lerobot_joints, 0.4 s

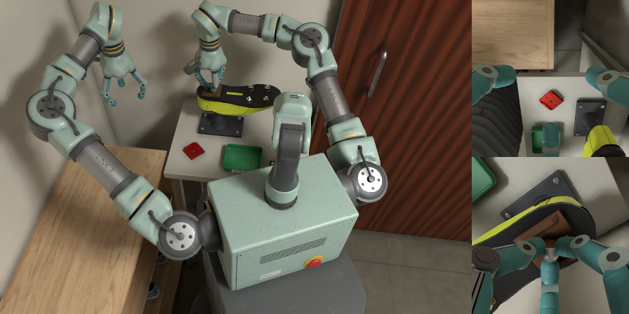R joints 115 4 -106 65 -96 108 -159, 556 2 190, -1 0 -100, 100 1 -1, 12, tips 0 -14 147, 12 6 146, -12 7 146. L joints 123 37 -107 78 -108 122 2, 541 263 244, 0 0 -100, 100 8 0, 72, tips 0 44 146, 38 -22 147, -38 -21 147. Torso joints 246. Base. Camera -370 238 1069, 57 -20 -79, -31 -95 1
{"right_j1.pos": 115.3, "right_j2.pos": 4.4, "right_j3.pos": -106.4, "right_j4.pos": 64.7, "right_j5.pos": -95.7, "right_j6.pos": 107.9, "right_j7.pos": -158.7, "right_grip.pos": 8, "right_thumb_x.pos": 0.0, "right_thumb_y.pos": -13.9, "right_thumb_z.pos": 146.8, "right_index_x.pos": 12.2, "right_index_y.pos": 6.5, "right_index_z.pos": 146.4, "right_middle_x.pos": -12.1, "right_middle_y.pos": 6.6, "right_middle_z.pos": 146.3, "left_j1.pos": 122.8, "left_j2.pos": 36.8, "left_j3.pos": -107.4, "left_j4.pos": 78.3, "left_j5.pos": -107.5, "left_j6.pos": 121.5, "left_j7.pos": 2.3, "left_grip.pos": 50, "left_thumb_x.pos": 0.0, "left_thumb_y.pos": 44.1, "left_thumb_z.pos": 146.5, "left_index_x.pos": 37.9, "left_index_y.pos": -21.6, "left_index_z.pos": 146.9, "left_middle_x.pos": -37.9, "left_middle_y.pos": -21.4, "left_middle_z.pos": 146.9, "t1.pos": 246.2, "forward.pos": 0.0, "left.pos": 0.0, "turn_left.pos": 0.0}

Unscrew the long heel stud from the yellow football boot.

{"right_j1.pos": 114.7, "right_j2.pos": 4.8, "right_j3.pos": -104.1, "right_j4.pos": 64.4, "right_j5.pos": -98.3, "right_j6.pos": 110.0, "right_j7.pos": -125.5, "right_grip.pos": 16, "right_thumb_x.pos": 0.0, "right_thumb_y.pos": -20.2, "right_thumb_z.pos": 145.5, "right_index_x.pos": 17.9, "right_index_y.pos": 10.3, "right_index_z.pos": 145.9, "right_middle_x.pos": -18.1, "right_middle_y.pos": 10.2, "right_middle_z.pos": 145.8, "left_j1.pos": 122.8, "left_j2.pos": 36.8, "left_j3.pos": -107.4, "left_j4.pos": 78.2, "left_j5.pos": -107.5, "left_j6.pos": 121.5, "left_j7.pos": 2.3, "left_grip.pos": 50, "left_thumb_x.pos": 0.0, "left_thumb_y.pos": 44.6, "left_thumb_z.pos": 146.5, "left_index_x.pos": 38.3, "left_index_y.pos": -21.6, "left_index_z.pos": 147.0, "left_middle_x.pos": -38.3, "left_middle_y.pos": -21.5, "left_middle_z.pos": 147.0, "t1.pos": 246.0, "forward.pos": -0.2, "left.pos": 0.1, "turn_left.pos": 0.0}
